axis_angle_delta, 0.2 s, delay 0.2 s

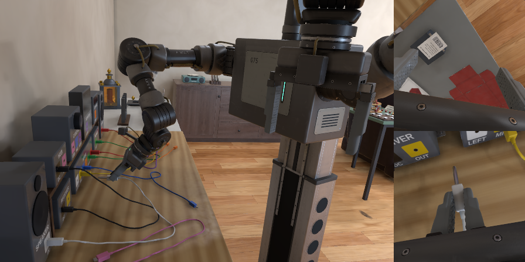R 538 -233 84, 62 -27 -74, -40 -92 0, 14. L 413 399 413, 0 0 -100, -34 94 0, 110. Base. Camera 767 669 534, -49 -82 -29, -86 50 6

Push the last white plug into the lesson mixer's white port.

right position: 2.9 -7.1 -2.9; rotation: 0.00 0.00 1.00 2.0; gripper: 0.0
left position: 0.0 -0.1 0.0; rotation: 1.00 -0.09 -0.01 0.1
base: 0.0 0.0 0.0
